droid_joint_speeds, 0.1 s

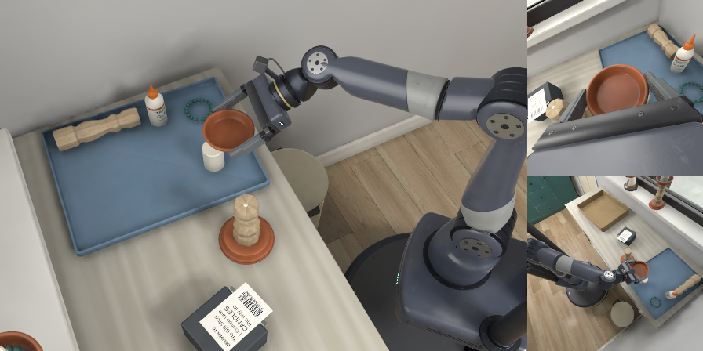R joints 8 18 82 57 49 106, 611 65 187, 66 54 -52, 63 -78 -1, 103. Torso joints 281. Base. Camera 336 654 1080, 17 -49 -85, -94 -35 2

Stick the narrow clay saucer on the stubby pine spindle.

[0.11, -0.15, 0.09, 0.03, 0.15, -0.07, 0.15, 0.000, 0.000, 0.000, 0.00]
